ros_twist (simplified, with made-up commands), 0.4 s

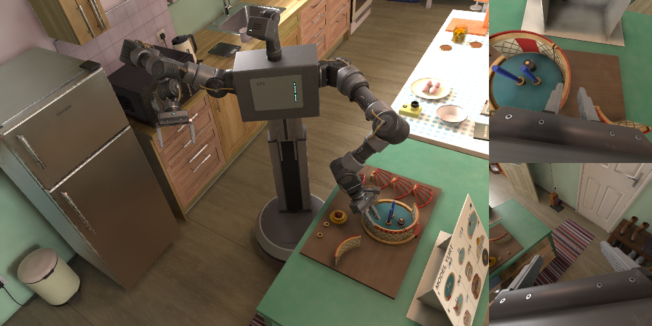R 445 -385 537, 76 14 -64, 35 -91 21, 110. L 533 356 138, 38 47 -79, 79 -62 1, 28. Base. Camera 1461 110 1437, -69 -17 -70, -9 98 -15

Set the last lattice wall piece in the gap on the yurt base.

right_twist: {linear: {x: 0.000, y: 0.000, z: 0.000}, angular: {x: 0.00, y: 0.00, z: 0.00}}
right_gripper: {position: 0.110}
left_twist: {linear: {x: 0.041, y: -0.071, z: 0.007}, angular: {x: 0.05, y: -0.05, z: -0.63}}
left_gripper: {position: 0.028}
cmd_vel: {linear: {x: 0.000, y: 0.000}, angular: {z: 0.000}}
